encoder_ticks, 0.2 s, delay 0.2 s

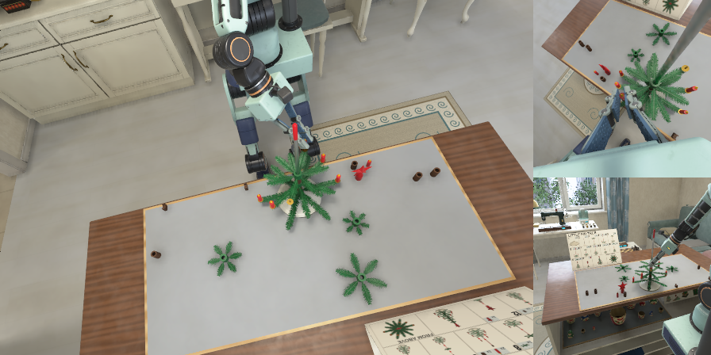R joints -5 3 -21 130 50 43 -100, 453 28 223, 37 42 -83, 74 -68 -1, 11. Torso joints 336. Camera 842 -82 849, -44 -1 -90, 23 97 -13
1995,2082,1810,3529,2617,2535,914,11,336

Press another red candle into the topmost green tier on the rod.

1994,2085,1819,3567,2674,2483,843,0,336
